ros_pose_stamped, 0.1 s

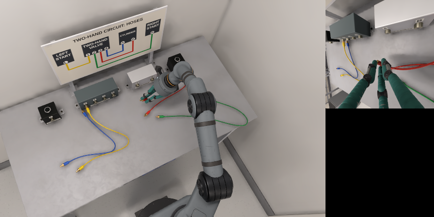R 665 -127 98, 19 47 -86, 64 -72 -26, 17. Camera 176 185 1326, 30 -27 -91, -46 -88 11
pose: {position: {x: 0.6650, y: -0.1275, z: 0.0980}, orientation: {x: -0.913, y: -0.313, z: -0.171, w: 0.200}}
gripper: {position: 0.0169}

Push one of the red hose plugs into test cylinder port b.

pose: {position: {x: 0.6671, y: -0.1409, z: 0.1057}, orientation: {x: -0.937, y: -0.236, z: -0.176, w: 0.189}}
gripper: {position: 0.0000}
